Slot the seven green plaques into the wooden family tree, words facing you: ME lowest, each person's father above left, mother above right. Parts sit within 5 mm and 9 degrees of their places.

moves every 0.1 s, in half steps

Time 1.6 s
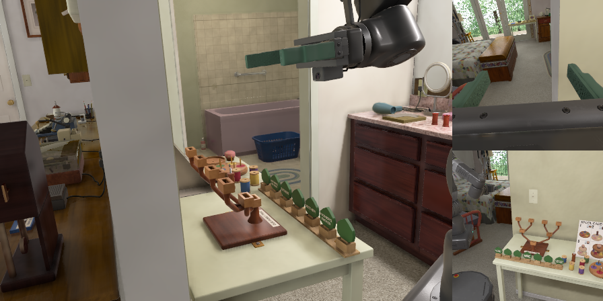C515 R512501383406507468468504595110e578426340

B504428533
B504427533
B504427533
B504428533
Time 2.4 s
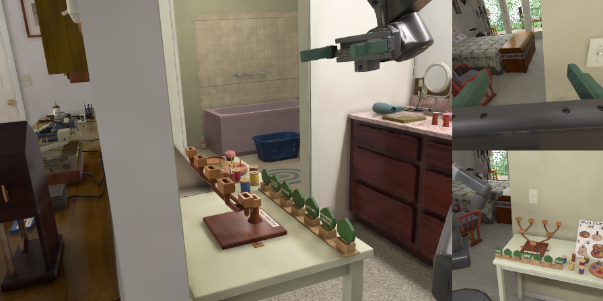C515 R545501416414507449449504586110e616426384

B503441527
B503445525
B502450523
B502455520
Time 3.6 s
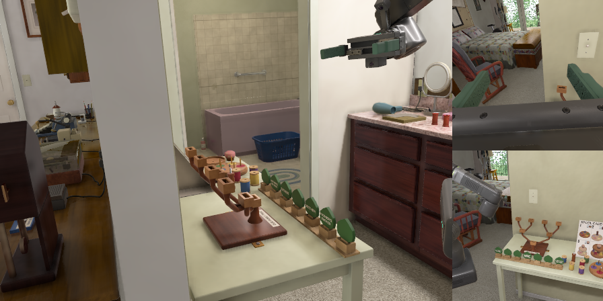C515 R561501438421507439439504579110e637426419

hold
hold
R505510510501500498460
R509522523505502497460
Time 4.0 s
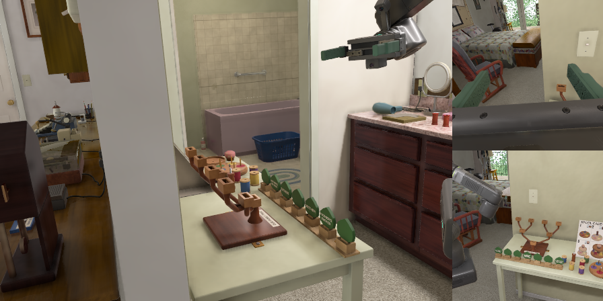C515 R561502439421508439439504579110e636426420

R519542545512504495460
R528562563519506490500
R533576578524506487460
R537584586530506483460
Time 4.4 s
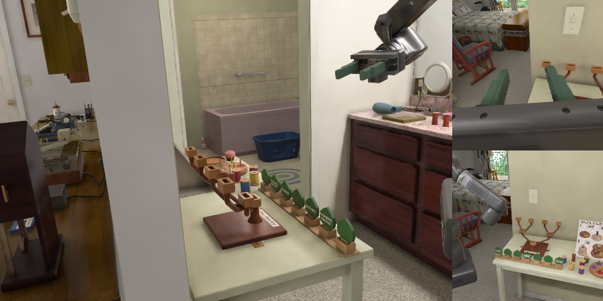C515 R566514451420520444442497581053e632427430

R538588591534504482475
R540588589535502480500
R541588588534498479500
R540588586532496480500
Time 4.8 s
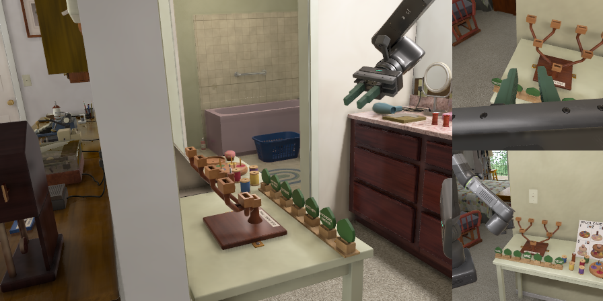C515 R575533471424543452442485580028e629430446

R538582579528496482500
R533572570521496484500
R522554548513496490500
R512534529508498494500
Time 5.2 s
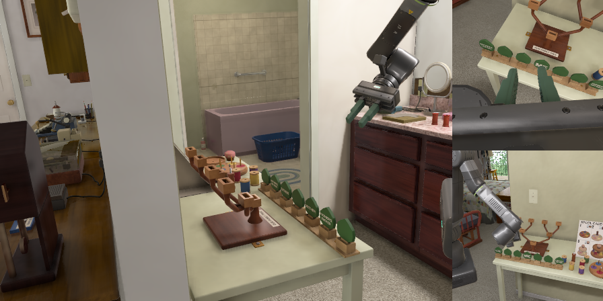C515 R582549486430558458437479575028e626435460

R507516511
hold
hold
hold
hold
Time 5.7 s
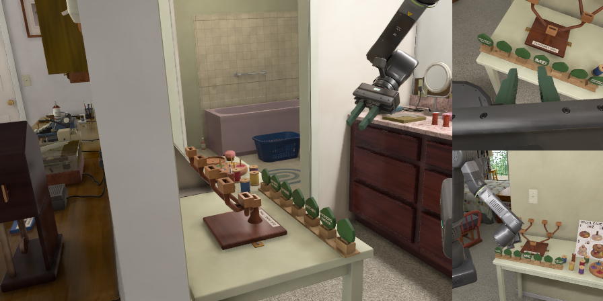C515 R583550487431559458437479575028e626436462

hold
R500498497
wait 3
R496504489501492496500
R494510476503482490500
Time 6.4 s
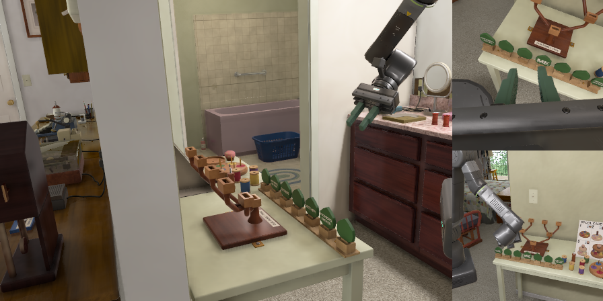C515 R582551486434561456434480572028e625436461

R491520461507466482500
R493526449508450475500
R494530445512438471500
R496530446514430468500
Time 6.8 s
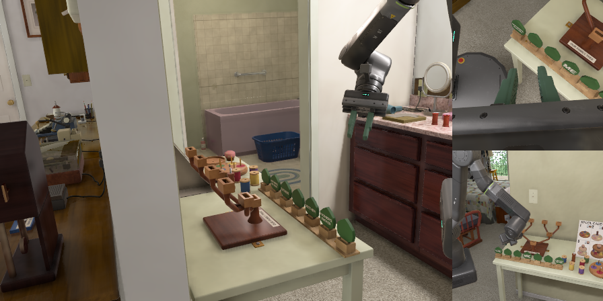C515 R581556477461572443412489546028e616436459

R496528449516424469500
R498524453515422473500
R500522460515420476500
R501522464515418479500
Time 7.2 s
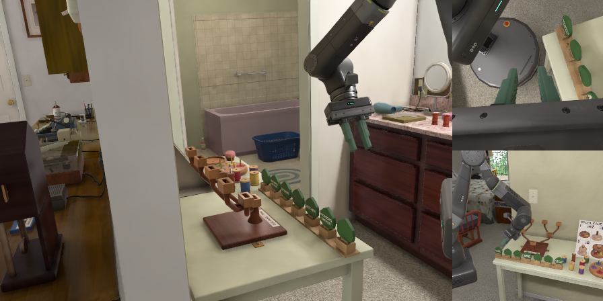C515 R580562466518583447402509481028e601438452

R499520467516416482500
R499518470514416483500
R496518473510414485500
R494518476509412487500
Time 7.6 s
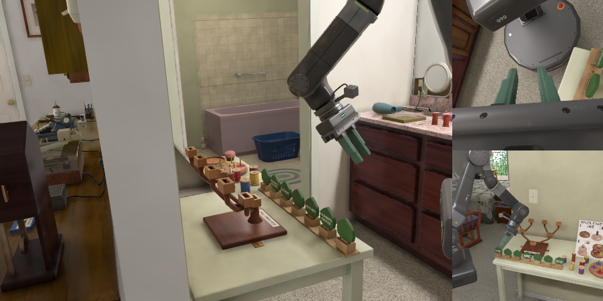C515 R580566461550582474429523434028e588441441

R491516477508412488500
R491516477508412488500
R488516477505410488500
R485516477502408488500
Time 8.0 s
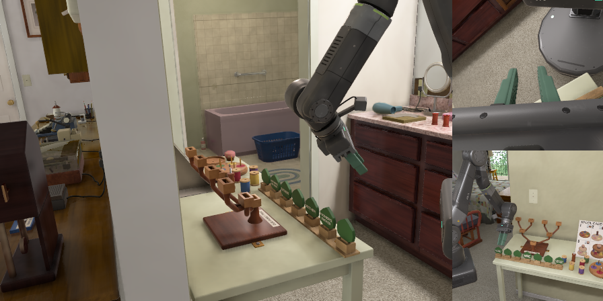C515 R577569456561577517488531406028e579443426

R483516477499408489500
R478516476499408489500
R475518474498408487500
R475520471496410486500
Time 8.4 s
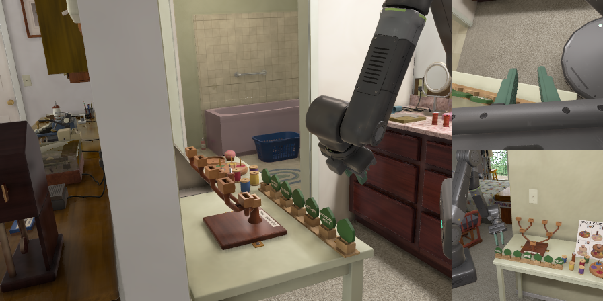C515 R571574450539572558561527426028e577445410

R473520467495410485500
R471520463494408482500
R470522458493408481500
R469524456493410481500
